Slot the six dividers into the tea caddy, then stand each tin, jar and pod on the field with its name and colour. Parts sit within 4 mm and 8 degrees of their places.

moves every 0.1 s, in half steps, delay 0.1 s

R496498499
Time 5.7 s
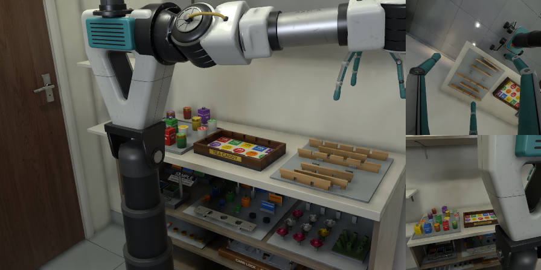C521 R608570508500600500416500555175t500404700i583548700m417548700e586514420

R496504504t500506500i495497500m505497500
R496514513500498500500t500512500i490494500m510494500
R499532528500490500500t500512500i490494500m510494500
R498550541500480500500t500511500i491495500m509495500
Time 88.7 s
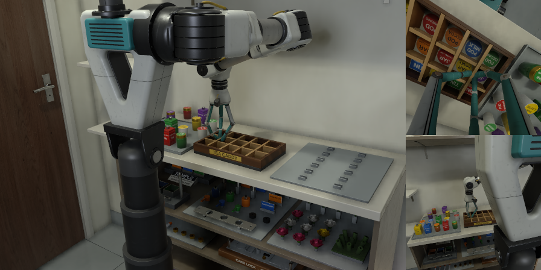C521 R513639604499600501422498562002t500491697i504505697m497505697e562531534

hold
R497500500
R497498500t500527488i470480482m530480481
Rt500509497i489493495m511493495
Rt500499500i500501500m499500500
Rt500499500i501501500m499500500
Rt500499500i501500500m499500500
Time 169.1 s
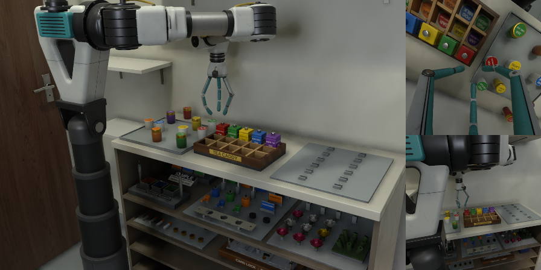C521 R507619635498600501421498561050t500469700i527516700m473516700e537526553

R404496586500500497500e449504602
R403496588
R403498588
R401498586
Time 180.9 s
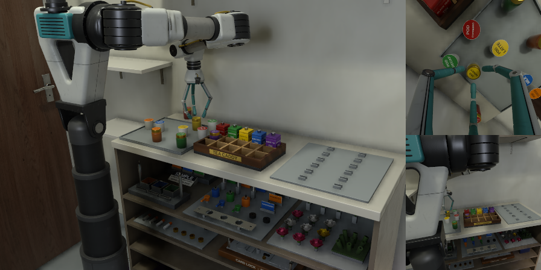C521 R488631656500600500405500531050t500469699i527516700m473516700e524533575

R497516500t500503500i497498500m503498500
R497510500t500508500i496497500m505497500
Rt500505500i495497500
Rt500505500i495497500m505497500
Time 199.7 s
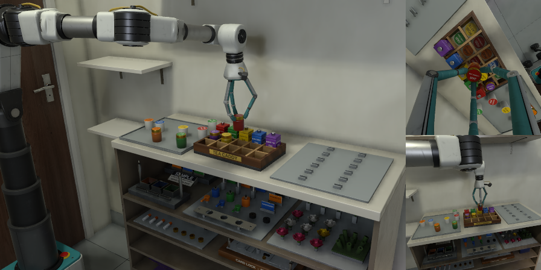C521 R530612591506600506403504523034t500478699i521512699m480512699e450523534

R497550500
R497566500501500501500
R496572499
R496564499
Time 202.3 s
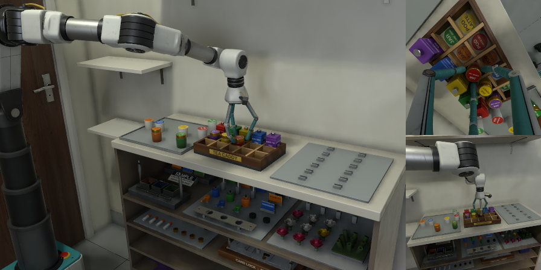C521 R530631591505600506403503523045t500471699i525515699m475515700e451527539

R471442509t500498500i502501500m498501500
R443452522500502500500
R416468535499508501500
R392482543499514501500
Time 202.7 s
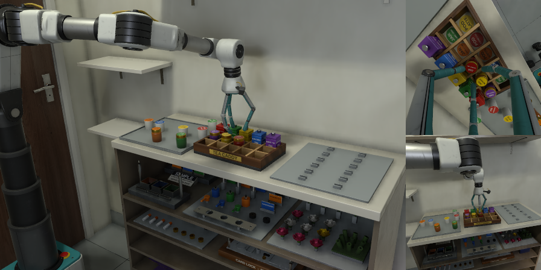C521 R524623593505600506403503523049t500469699i527516699m473516700e449525532

R381492549499524501500
R375498552499532504500
R375500552500540506500
R375500552499542507500
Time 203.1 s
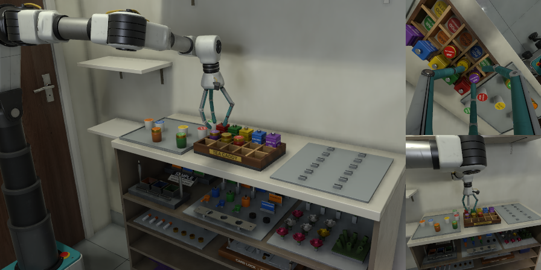C521 R504622602505600505408503538050t500469699i527516699m473516700e446525526

R374500551497544506500
R374500551497544506500
R375500552497542506500
R375500552497542506500
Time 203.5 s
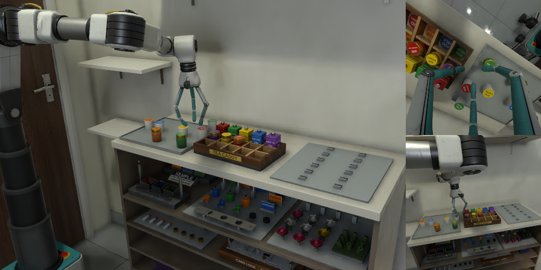C521 R482622611503600502421501561050t500469699i527516700m473516700e447525527

R375502552497538506500
R377502551497532506500
R388506547499524504500
R402512541499514501500e516494539
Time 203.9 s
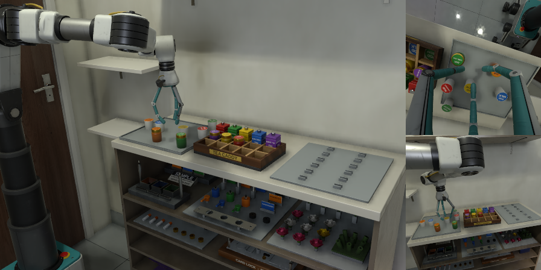C521 R460623621500600500436500577050t500469699i527516700m473516700e449527533

R425516530e513490533
R450518520
R471518509
R486514504
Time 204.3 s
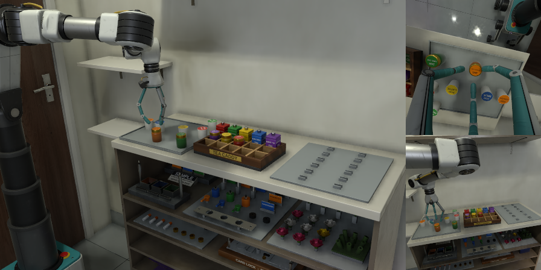C521 R448626626500600500440501580050t500469699i527516700m473516700e451526539

R494508500
hold
hold
hold
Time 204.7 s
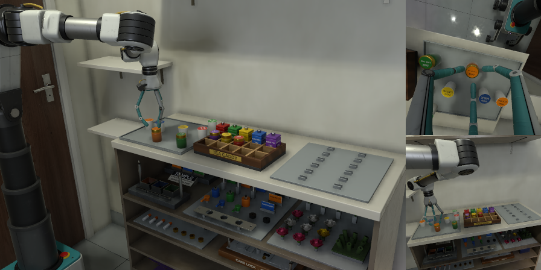C521 R447628626500600500440500580050t500469699i527516700m473516700e451527539

hold
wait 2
R500504500
R503512500
R501522499
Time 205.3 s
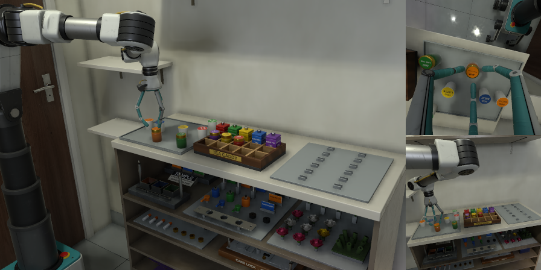C521 R447629626500600500440500580050t500469699i527516700m473516700e451527540

R500526497
R499522499
R497516500t500502500i498498500m503498500
R497510500t500508500i496497500m505497500
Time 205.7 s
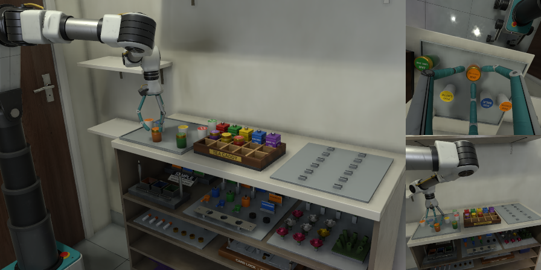C521 R448633626500600500440500580049t500469699i527515700m473515700e451528541

R497506500t500509500
Rt500504500i496498500m505497500
Rt500499500i496498500m504498500
Rt500501500i499499500m501499500
Rt500507498i492496497m508495497
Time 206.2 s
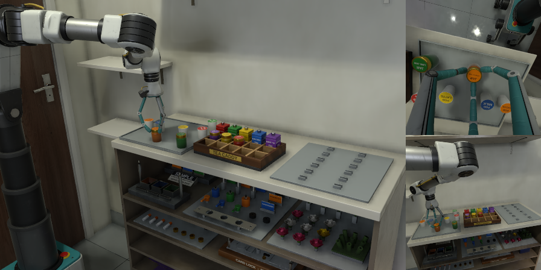C521 R448634626500600500440500580037t500475699i523513700m478512700e452528541

Rt500513497i485492495m515491495
Rt500516495i480489493m520489493
hold
Rt500514496
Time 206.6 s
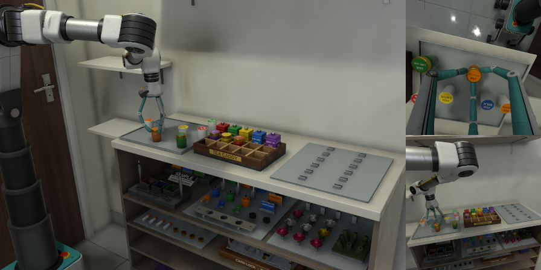C521 R448634626500600500440500580034t500478698i521513699m479512699e452528541

R496498502
hold
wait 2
R499484499
R499468499
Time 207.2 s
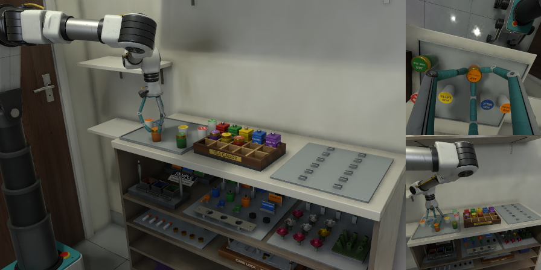C521 R448634626500600500440500580034t500479698i521513699m479512699e452528541

R497444500m520490493
R499428499
R511424494
R530434484500502500500
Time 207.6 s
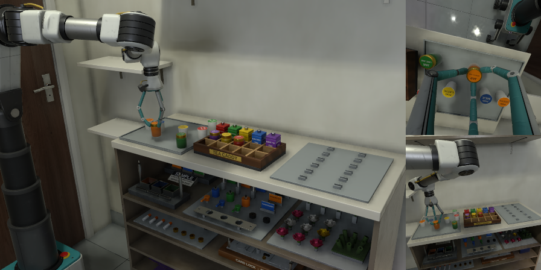C521 R448625626500600500440500580034t500479698i522513699m480512699e451526538

R559450470500506500500
R584464457500514500500
R598476451500524500500
R596482452500534500500
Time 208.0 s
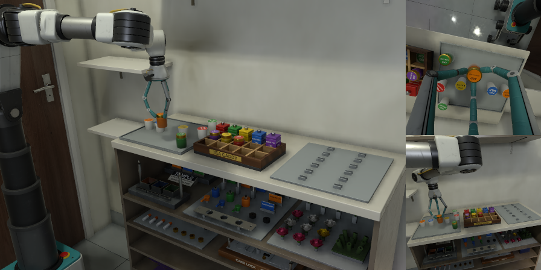C521 R460617621500600500444500583034t500479698i522513699m480512699e448525531

R587488457499540499500
R577488462499544499500
R572490465499544499500
R569490465500544497500
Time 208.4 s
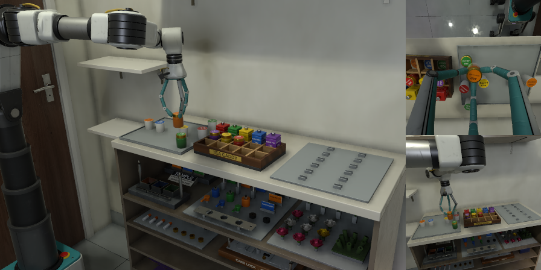C521 R476615613500600500466500594034t500479698i522513699m480512699e447524527

R568490466500544497500
R568488466501544499500
R568488466500544500500
R568490466500544500500
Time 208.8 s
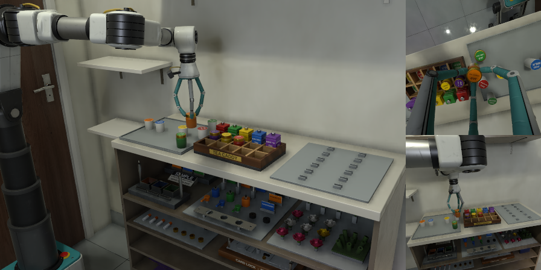C521 R488614607500600500493500600034t500479698i522513699m480512699e446524526

R568490466499544499500
R568488466500544497500
R568488466500544497500m520491493
R566488465501544499500
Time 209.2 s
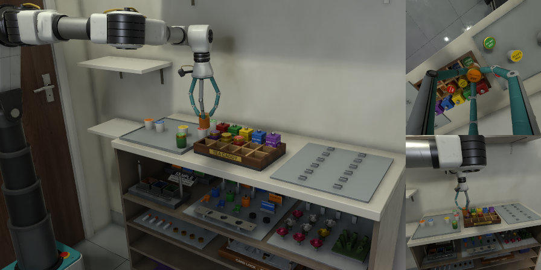C521 R501613601500600500520500598034t500479698i522513699m480512699e447524528

R568490466500544500500
R568490466500544500500
R572488465499544499500
R574488462500544497500
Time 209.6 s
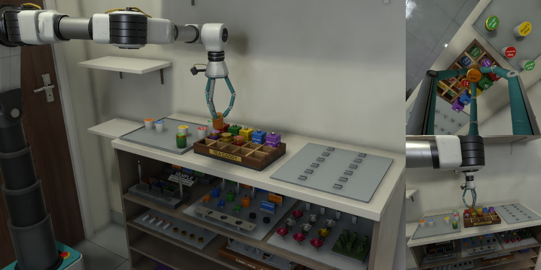C521 R514611595500600500546500589034t500479698i522512699m480513699e448524531

R584488457500540497500
R592488454500534497500i480490493
R590492457499524499500
R577496462
